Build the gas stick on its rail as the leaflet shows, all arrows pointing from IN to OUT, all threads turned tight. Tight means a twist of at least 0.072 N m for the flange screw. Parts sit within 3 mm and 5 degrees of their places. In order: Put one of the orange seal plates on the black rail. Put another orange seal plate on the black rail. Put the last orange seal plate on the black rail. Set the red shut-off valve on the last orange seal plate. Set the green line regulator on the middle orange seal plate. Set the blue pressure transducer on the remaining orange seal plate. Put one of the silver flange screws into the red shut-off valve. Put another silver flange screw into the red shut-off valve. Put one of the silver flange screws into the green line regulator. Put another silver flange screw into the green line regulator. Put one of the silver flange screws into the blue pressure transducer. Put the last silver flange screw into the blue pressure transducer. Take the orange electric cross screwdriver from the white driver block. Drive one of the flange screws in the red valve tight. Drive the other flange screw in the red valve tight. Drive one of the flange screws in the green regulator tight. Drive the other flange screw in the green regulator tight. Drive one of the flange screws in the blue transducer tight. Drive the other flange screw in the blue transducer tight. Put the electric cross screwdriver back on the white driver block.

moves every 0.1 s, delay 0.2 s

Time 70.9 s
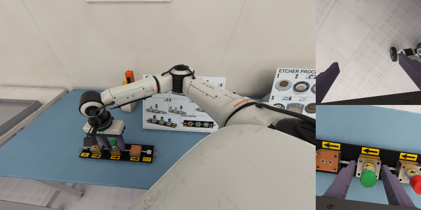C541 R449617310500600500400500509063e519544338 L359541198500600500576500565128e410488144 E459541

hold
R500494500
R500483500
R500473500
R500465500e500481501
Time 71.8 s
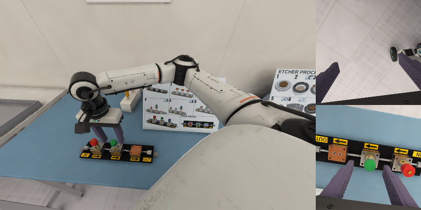C541 R452598311500600501400500505063e522535339 L359542198500600500576500565128e410489144 E459541

R533464521502490499500
R534466523502491499500
R534468524501491499500
R534469526502490499500e538485500
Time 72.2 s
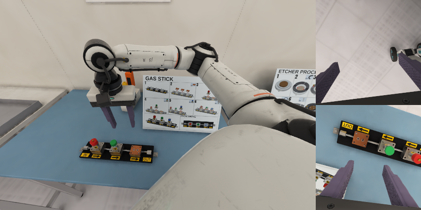C541 R469579321499600503401499489063e537528342 L359542198500600500576500565128e410488144 E459541

R534471529502490500500e540483497
R534473530502490500500e539486495
R534475532502490500511e536492494
R534477534502490500500e535493492
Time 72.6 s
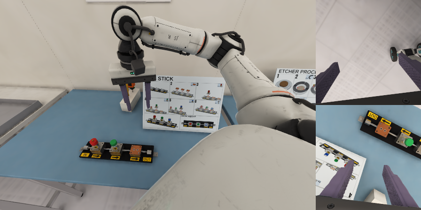C541 R482568332498600506403499476063e555521341 L359541198500600500576500565128e410488144 E459541

R534480535502490500500e533494491
R534482536502490500500e528499492
R534484538502491500500e524503493
R533485539502491500500e521504493
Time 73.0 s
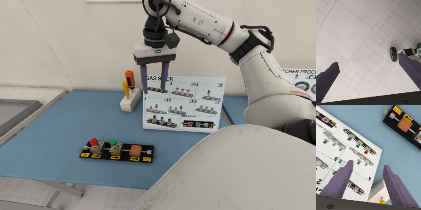C541 R497559348496600508408499461074e570520337 L359541198500600500576500565128e410488144 E459541

R533486539502490500500e517504494
R533486539502490500500e515503494
R534488539502490500500
R535491539503490501500
